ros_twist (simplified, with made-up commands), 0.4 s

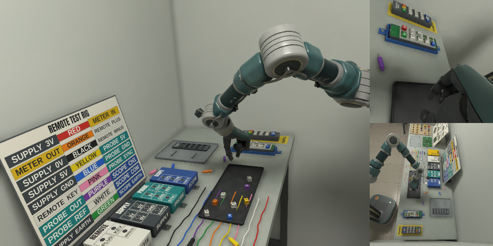R 190 -512 85, -3 -6 -100, -97 23 2, 9, tips 15 30 124, 16 64 126, 7 43 74, -10 41 66, -21 39 60. Base. Camera 1039 26 561, -70 -64 -32, -64 76 -10

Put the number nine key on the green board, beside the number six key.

twist: {linear: {x: 0.289, y: 0.049, z: -0.014}, angular: {x: 0.05, y: -0.03, z: -0.46}}
gripper: {position: 0.008}
thumb: {thumb_x: 0.000, thumb_y: 0.000, thumb_z: 0.000}
index: {index_x: 0.000, index_y: 0.000, index_z: 0.000}
middle: {middle_x: 0.000, middle_y: 0.000, middle_z: 0.000}
ring: {ring_x: 0.000, ring_y: 0.000, ring_z: 0.000}
little: {little_x: 0.000, little_y: 0.000, little_z: 0.000}
cmd_vel: {linear: {x: 0.000, y: 0.000}, angular: {z: 0.000}}
